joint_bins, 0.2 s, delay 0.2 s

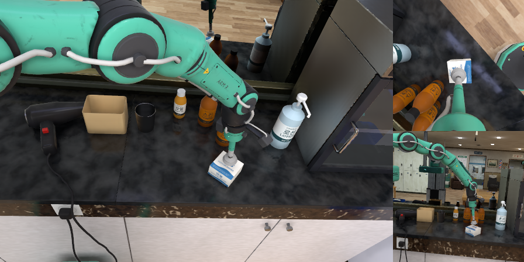R joints 59 84 4 45 0 37 -109, 381 -530 78, 9 -15 -98, -77 62 -17, 40. Torso joints 884. Camera -87 -331 712, 67 -12 -73, -4 -99 12

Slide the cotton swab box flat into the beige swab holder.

127 143 123 114 128 131 129 255 128
